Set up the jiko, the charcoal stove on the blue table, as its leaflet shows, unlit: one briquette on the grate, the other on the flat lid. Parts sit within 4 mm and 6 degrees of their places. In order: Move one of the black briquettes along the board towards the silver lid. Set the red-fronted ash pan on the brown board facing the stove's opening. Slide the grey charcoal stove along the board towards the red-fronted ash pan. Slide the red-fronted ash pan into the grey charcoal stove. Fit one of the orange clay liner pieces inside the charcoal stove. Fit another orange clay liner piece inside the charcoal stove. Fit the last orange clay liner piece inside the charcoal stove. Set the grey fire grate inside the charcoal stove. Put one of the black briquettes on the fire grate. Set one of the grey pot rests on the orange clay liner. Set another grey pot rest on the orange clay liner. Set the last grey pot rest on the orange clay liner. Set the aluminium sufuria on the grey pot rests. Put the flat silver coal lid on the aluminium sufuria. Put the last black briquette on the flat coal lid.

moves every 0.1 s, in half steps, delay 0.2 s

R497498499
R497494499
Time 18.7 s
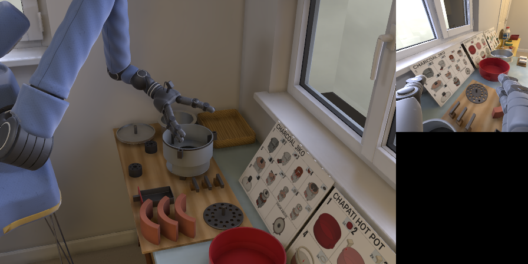C530 R502689602578540451441518421152t500408677i515590678m485590678e436558595

R497490502e504496502
R497482502e503488505
R496474500e503480505
R497468499e504474502
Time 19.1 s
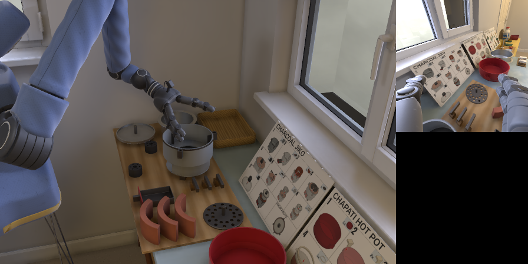C530 R502688602578540451441518421152t500408677i515590678m485590678e436557595

R497460499e506468501
R498454501e504462500
R497448502e501456497
R496446500e500456496
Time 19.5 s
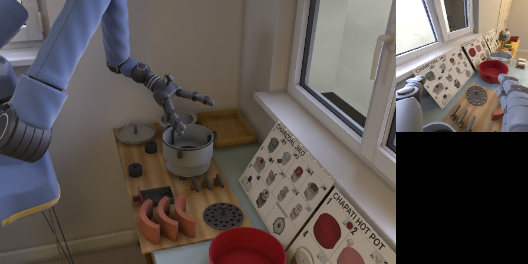C530 R502680602578540451441518421152t500408677i515590678m485590678e436549595

R496450500e502458499
R497454499e504462502
R498454501e505462504
R497454502e505462504
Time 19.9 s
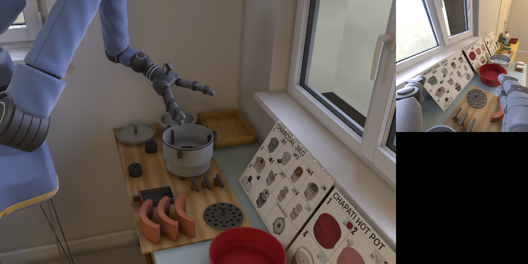C530 R502671602578540451441518421152t500408677i515590678m485590678e435541594

R496454500e505462504
R496454500e504460502
R497452499e503460501
R498456501e504462502
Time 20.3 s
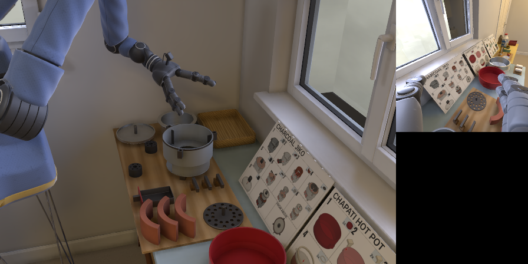C530 R502661602578540451441518421152t500408677i515590678m485590678e436532594

R497458502e505464504
R496458500e505464504
R496454500e504460502
R497450499e503458501
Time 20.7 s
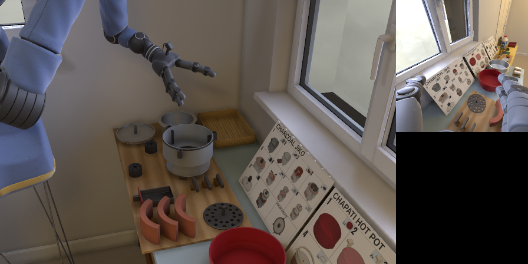C530 R502652602578540451441518421152t500408677i515590678m485590678e436523594

R496452500e504460502
R496456500e505462504
R497454502e505462504
R498456501e505462504
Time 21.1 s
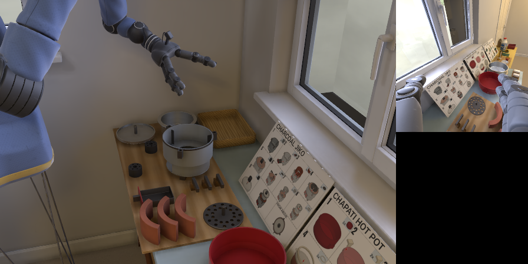C530 R502643602578540451441518421152t500408677i515590678m485590678e435513594

R496454500e504460502
R496452500e504460502
R496450500e504458500
R496452500e506460501
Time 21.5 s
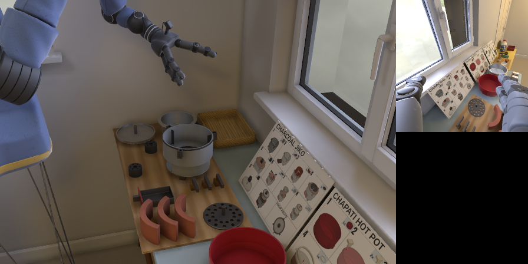C530 R502634602578540451441518421152t500408677i515590678m485590678e435504594

R496454500e505462504
R498456501e505462504
R498454501e504462502
R496456500e504462502
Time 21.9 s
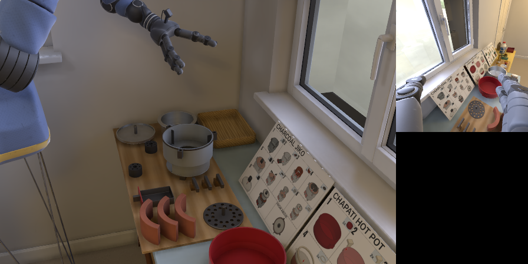C530 R502624602578540451441518421152t500408677i515590678m485590678e436495594

R496456500e505462504
R496454500e504460502
R497454502e504460502
R496454500e504460502
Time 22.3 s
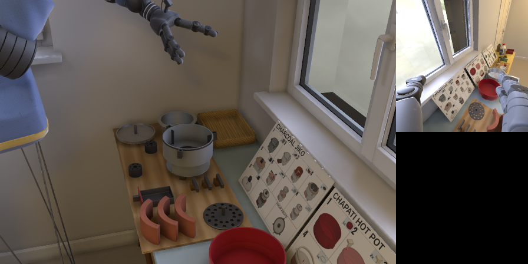C530 R502615602578540451441518421152t500408677i515590678m485590678e436486594

R496456500e505462504
R496460500e507466507
R497470502e509474511
R497478502e507482507
